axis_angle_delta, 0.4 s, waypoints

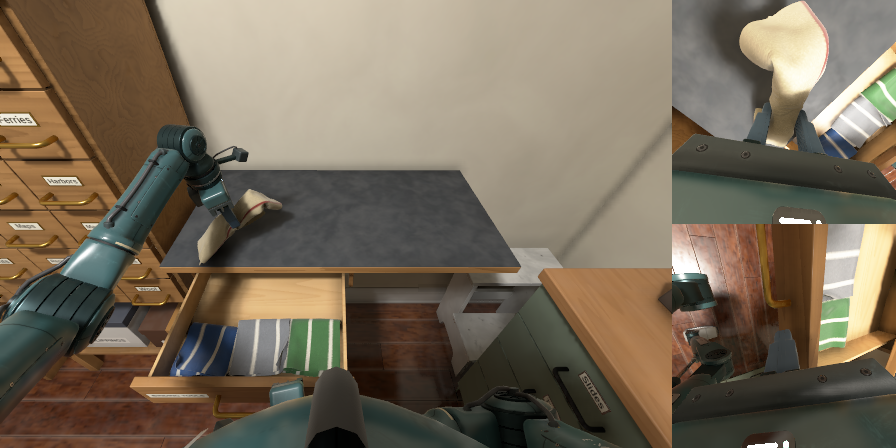R 252 74 816, 45 9 -89, 87 17 46, 0. L 604 248 957, 18 -12 -98, -87 -47 -10, 33. Base. Head 0 42. Camera 113 0 1379, 74 0 -67, 0 -100 0

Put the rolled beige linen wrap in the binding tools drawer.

right rotation: 0.08 0.53 0.85 0.2; gripper: 0.4
left position: -2.2 -5.3 0.0; rotation: 0.16 -0.18 -0.97 27.7; gripper: 3.0
base: 0.0 0.0 0.0
